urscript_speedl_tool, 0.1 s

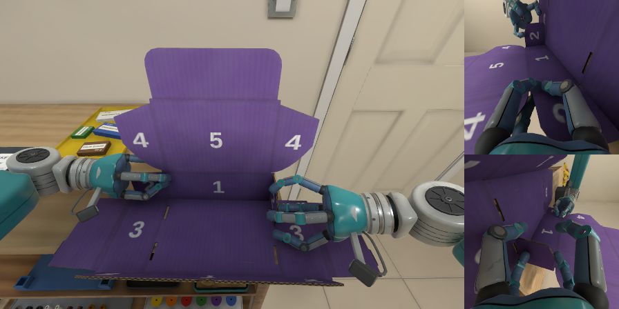R 79 292 192, -94 28 20, -4 -67 74, 61, tips 0 -37 123, 36 0 123, 0 37 123, -39 0 123. L -135 288 268, 97 20 12, -5 68 -73, 1, tips 0 8 121, 8 0 122, 0 -7 122, -6 0 123. Base. Head 0 40. Camera 350, 0 64 76, 100 0 0

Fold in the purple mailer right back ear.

speedl(in_tool([0.018, 0.024, 0.122, 0.00, 0.00, 0.00]), a=5) # right
rq_move(135) # right
set_thumb([0.000, 0.000, 0.000]) # right
set_index([0.000, 0.000, 0.000]) # right
set_middle([0.000, 0.000, 0.000]) # right
set_ring([0.000, 0.000, 0.000]) # right
speedl(in_tool([0.000, 0.000, 0.000, 0.00, 0.00, 0.00]), a=5) # left
rq_move(255) # left
set_thumb([0.000, 0.000, 0.000]) # left
set_index([0.000, 0.000, 0.000]) # left
set_middle([0.000, 0.000, 0.000]) # left
set_ring([0.000, 0.000, 0.000]) # left
set_base([0.000, 0.000, 0.00])
set_head([0.00, 0.00])
